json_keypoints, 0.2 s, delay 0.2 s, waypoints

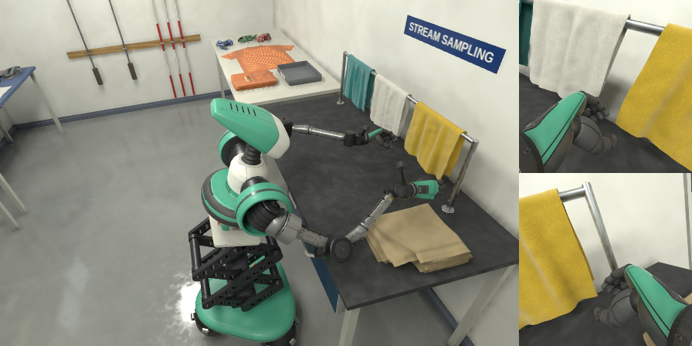R 820 -142 924, 69 56 -45, 70 -66 26, 38, tips 15 20 124, 21 73 126, 4 73 126, -13 74 122, -28 75 109. L 827 156 932, 71 -55 -45, -69 -67 -27, 38, tips 15 -20 124, 21 -73 125, 4 -73 125, -13 -74 122, -28 -76 109. Base. Camera -64 -970 1830, 15 77 -62, 97 -24 -7
{"right": {"points": [736.6, -208.8, 978.5, 799.8, -122.8, 916.6, 840.2, -160.8, 931.6], "thumb": [15.0, 20.4, 124.3], "index": [20.9, 72.8, 125.7], "middle": [3.9, 73.0, 125.6], "ring": [-12.6, 73.8, 121.9], "little": [-27.8, 75.3, 109.3]}, "left": {"points": [742.4, 221.6, 986.2, 807.0, 136.6, 924.1, 847.1, 175.4, 939.9], "thumb": [14.8, -20.4, 124.0], "index": [20.6, -73.2, 125.1], "middle": [3.8, -73.4, 125.2], "ring": [-12.5, -74.0, 121.6], "little": [-27.8, -75.7, 109.1]}, "base": [0.0, 0.0, 0.000]}

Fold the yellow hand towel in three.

{"right": {"points": [760.4, -205.4, 975.4, 824.4, -119.8, 913.9, 864.3, -157.6, 929.3], "thumb": [15.3, 21.1, 124.4], "index": [20.8, 72.4, 125.7], "middle": [3.9, 72.5, 125.6], "ring": [-12.6, 73.3, 121.9], "little": [-27.8, 75.0, 109.3]}, "left": {"points": [768.7, 219.7, 985.8, 832.6, 135.3, 922.3, 872.9, 173.7, 938.2], "thumb": [14.9, -20.2, 124.0], "ring": [-12.5, -74.1, 121.5], "little": [-27.7, -75.4, 109.1]}, "base": [0.2, 0.4, 0.000]}
